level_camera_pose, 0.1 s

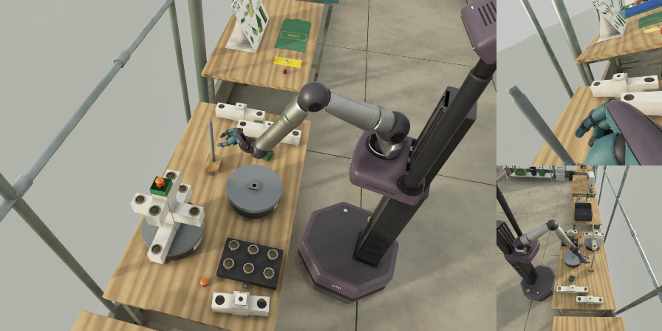R -97 1153 1076, -83 54 13, 16 0 99, 21, tips 15 21 124, 15 71 125, 6 44 74, -10 40 66, -21 39 60. Base. Camera 1359, 2 78 63, 100 -2 0
R476788519417554513516500599021t500500500i500500500m500500500r500500500l500500500 B500500500

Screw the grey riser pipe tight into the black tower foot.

R469792521417554513516500599016t500505499i500496499m500500499l500500499
